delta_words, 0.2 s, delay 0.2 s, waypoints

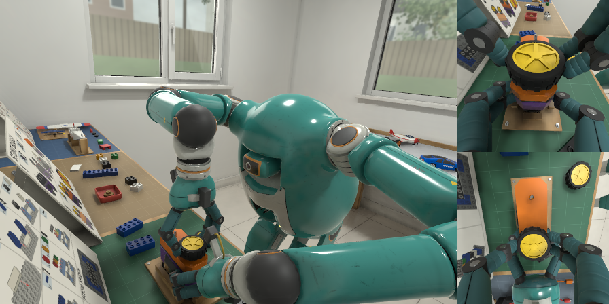R -51 333 434, 0 100 0, 78 0 63, 46, tips 0 -31 145, 12 31 146, -12 32 146. L -43 399 427, -51 58 64, 78 1 62, 45, tips 0 32 145, 12 -31 146, -12 -30 146. Base. Camera 1255, 2 31 95, 100 -6 0

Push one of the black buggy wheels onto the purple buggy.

R left 1 down 17 near 1 tipaway 0 close 14t500532488i500475493m500474493 L down 5 tipaway 0 close 14t500467488i500525492m500525492 B500500500
